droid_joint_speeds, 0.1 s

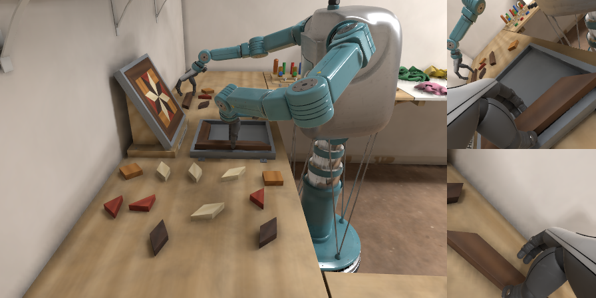R joints 69 39 -59 44 68 -46 -3, 671 -419 45, 0 0 -100, 100 5 0, 52, tips 15 13 124, 21 80 125, 4 81 125. L joints 67 58 -80 110 97 -53 -50, 403 180 52, 1 0 -100, 0 100 0, 34, tips 14 -23 124, 21 -71 125, 4 -72 125. Torso joints 297. Base. Camera 390 1122 519, 5 -88 -47, -100 -5 0

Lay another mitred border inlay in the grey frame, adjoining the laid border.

[0.00, 0.00, 0.00, 0.00, 0.00, 0.00, 0.00, 0.46, 0.000, 0.000, 0.000, 0.000, 0.000, 0.000, 0.000, 0.000, 0.000, -0.04, 0.00, 0.00, -0.04, 0.00, 0.02, -0.05, 0.80, 0.000, 0.000, 0.000, 0.000, 0.000, 0.000, 0.000, 0.000, 0.000, 0.000, 0.000, 0.000, 0.00]
